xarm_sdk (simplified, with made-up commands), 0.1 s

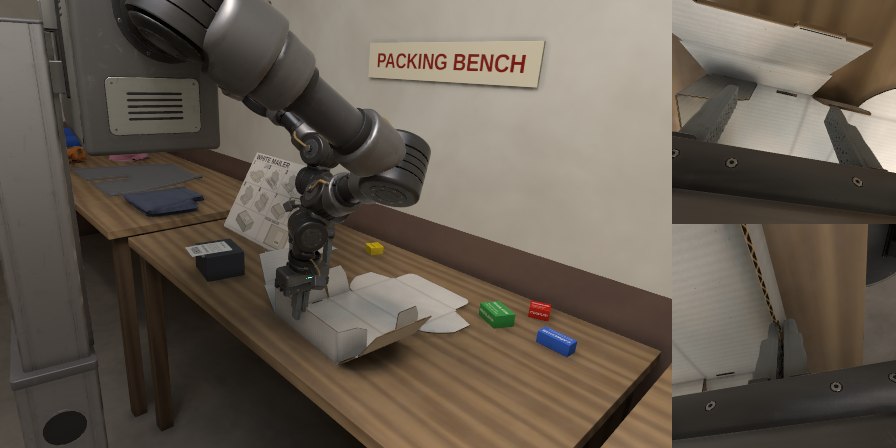R 353 -10 54, -1 14 -99, -100 -9 -1, 3. L 457 125 103, -4 0 -100, 100 7 -4, 88. Base. Camera -98 -848 583, 52 80 -32, 85 -53 4
right.set_servo_cartesian([353.2, -10.5, 54.3, -179.6, 8.2, -84.8])
right.set_gripper_position(21)
left.set_servo_cartesian([457.1, 124.8, 103.4, -177.8, -0.2, 94.3])
left.set_gripper_position(681)
base.move(0.0, 0.0, 0.0)

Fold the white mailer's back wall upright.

right.set_servo_cartesian([353.4, -10.3, 53.6, -179.9, 8.1, -84.7])
right.set_gripper_position(2)
left.set_servo_cartesian([484.0, 146.1, 97.2, -175.3, -0.2, 94.3])
base.move(0.1, 0.0, 0.0)
